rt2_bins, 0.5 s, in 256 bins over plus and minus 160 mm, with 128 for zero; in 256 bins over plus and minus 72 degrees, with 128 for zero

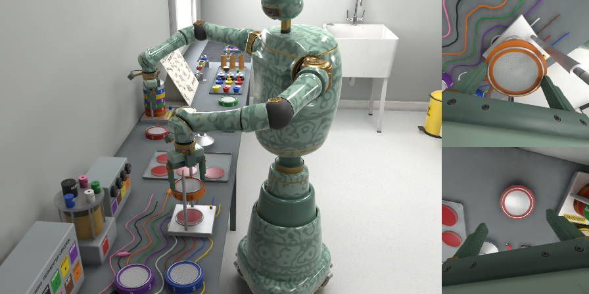R 507 -438 170, 1 1 -100, -2 -100 -1, 105. L 538 300 162, -2 2 -100, -98 -17 2, 97. Base. Camera 844 1517 920, -29 -84 -45, -94 33 -1

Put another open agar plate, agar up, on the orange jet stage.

0 126 123 71 128 128 125 12 127 128 70 128 128 128 51 128 128 128
